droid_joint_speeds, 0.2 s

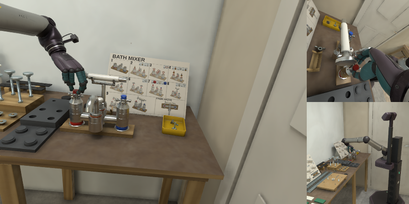R joints -51 57 -51 56 4 96 114, 589 162 166, 4 -5 -100, -22 -98 4, 31, tips 15 24 125, 24 69 125, 7 70 125, -10 40 62, -22 39 56. Torso joints 605. Base. Camera 35 -284 407, 90 23 -36, 29 -95 12

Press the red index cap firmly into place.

[0.01, -0.03, -0.01, -0.06, -0.02, 0.07, -0.03, 0.68, 0.000, 0.000, 0.000, 0.000, 0.000, 0.000, 0.000, 0.000, 0.000, 0.000, -0.001, 0.007, -0.002, 0.000, 0.005, 0.000, 0.000, 0.000, 0.00]
